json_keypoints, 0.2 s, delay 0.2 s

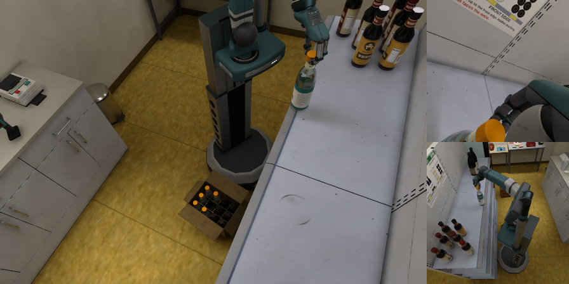R 478 -51 1528, 1 1 -100, 98 -17 0, 24, tips 15 28 124, 21 69 125, 4 65 125. Base. Camera 900 -599 2104, -49 21 -85, 53 84 -10
{"arm": {"points": [477.6, -52.4, 1648.2, 456.7, -47.2, 1528.2, 499.9, -54.8, 1528.3], "thumb": [15.3, 27.9, 124.3], "index": [21.5, 68.5, 125.4], "middle": [3.7, 65.0, 124.6]}, "base": [0.0, 0.0, 0.000]}

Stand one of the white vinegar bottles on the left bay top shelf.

{"arm": {"points": [496.9, 40.2, 1648.6, 483.7, 42.3, 1528.5, 512.8, 43.1, 1528.8], "thumb": [19.2, 57.9, 112.2], "index": [20.2, 44.7, 116.5], "middle": [4.1, 58.3, 121.9]}}
